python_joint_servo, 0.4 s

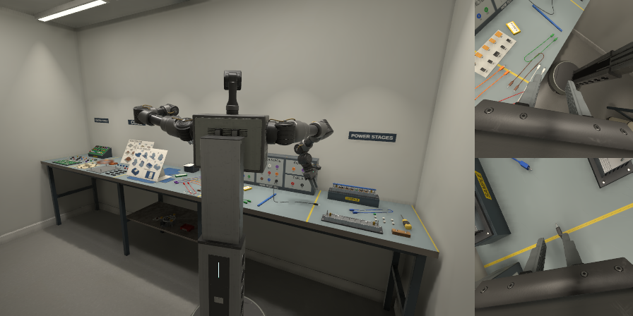R joints 93 38 -132 85 -71 -7 -105, 511 -477 132, -7 -39 -92, -90 42 -11, 30. L joints 125 73 -115 102 -75 48 45, 429 401 411, -5 -65 -75, -99 -8 13, 44. Torso joints 916. Base. Camera -1076 -295 659, 95 22 -21, 23 -97 1
right.servo_j([1.629, 0.660, -2.299, 1.487, -1.232, -0.121, -1.837])
right.gripper.move(0.030)
left.servo_j([2.182, 1.279, -2.014, 1.781, -1.308, 0.836, 0.777])
left.gripper.move(0.044)
torso.move(0.916)
base.move(0.000, 0.000, 0.000)

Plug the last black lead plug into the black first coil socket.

right.servo_j([1.537, 0.636, -2.313, 1.439, -1.212, -0.215, -2.112])
left.servo_j([2.181, 1.279, -2.014, 1.782, -1.306, 0.835, 0.779])
